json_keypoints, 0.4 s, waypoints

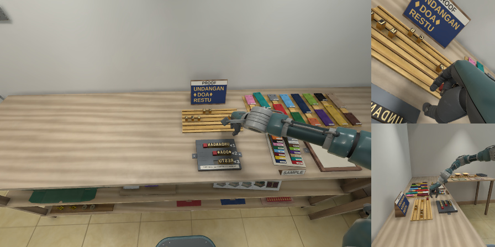R 549 -247 64, 0 0 -100, 100 -2 0, 13, tips 15 27 124, 15 67 125, 6 43 74, -9 40 66, -22 39 60. Base. Camera 129 -9 652, 62 -3 -78, -5 -100 0
{"arm": {"points": [548.9, -246.8, 183.7, 532.5, -246.4, 63.7, 565.2, -247.0, 63.7], "thumb": [14.7, 27.4, 124.3], "index": [15.1, 67.0, 125.0], "middle": [5.9, 43.2, 73.6], "ring": [-9.5, 40.3, 65.8], "little": [-21.6, 39.0, 59.6]}, "base": [0.0, 0.0, 0.000]}

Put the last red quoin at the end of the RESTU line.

{"arm": {"points": [599.0, -298.3, 178.0, 583.3, -298.0, 58.0, 615.4, -298.6, 58.1], "thumb": [14.8, 27.2, 124.3], "index": [14.4, 66.0, 124.9], "middle": [5.9, 43.4, 74.0], "ring": [-9.5, 40.1, 65.5], "little": [-21.4, 39.3, 59.2]}}
